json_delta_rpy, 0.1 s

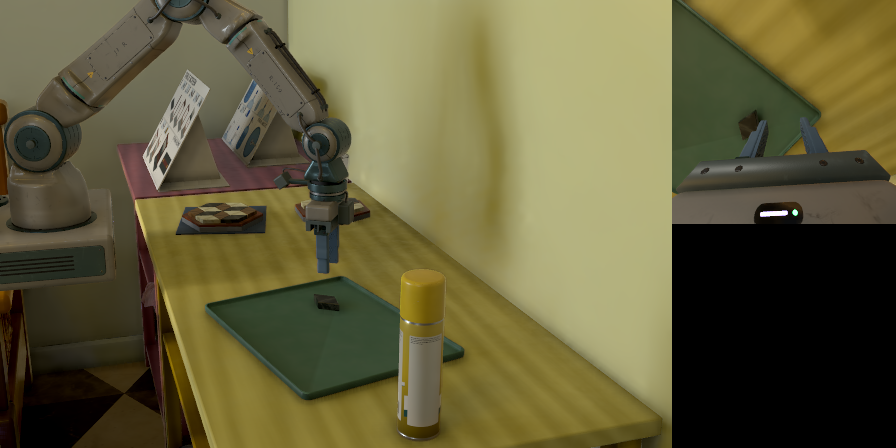R 544 -230 64, 1 0 -100, 52 85 1, 45. Base. Camera 182 -1650 592, 24 92 -30, 97 -26 0

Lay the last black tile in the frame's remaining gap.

{"arm": {"position": {"x": -5.5, "y": -16.0, "z": -3.7}}}
